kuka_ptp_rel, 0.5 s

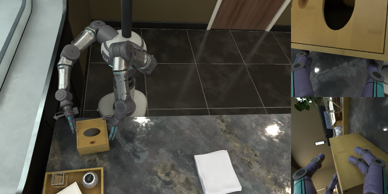R joints 95 -7 58 46 41 -17 73, 487 160 85, 41 88 -24, -14 -20 -97, 41, tips 0 -29 96, 8 28 97, -8 18 96. L joints 143 -8 -35 114 80 -44 -31, 373 269 71, 47 -15 -87, -54 -83 -15, 83, tips 0 49 96, 8 -51 96, -8 -49 97. Torso joints 141. Camera 618 614 968, -46 -32 -83, -66 75 8

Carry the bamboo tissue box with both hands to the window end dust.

R: PTP_REL {A1 0.12, A2 0.00, A3 -1.29, A4 -1.50, A5 -0.16, A6 -1.74, A7 1.19}
R: GRIP(47.8)
R: SET_middle({middle_x 0.0, middle_y 9.3, middle_z -0.2})
L: PTP_REL {A1 0.80, A2 0.90, A3 -0.80, A4 0.91, A5 -0.70, A6 -0.41, A7 -1.18}
L: GRIP(78.2)
L: SET_index({index_x 0.0, index_y 1.0, index_z 0.1})
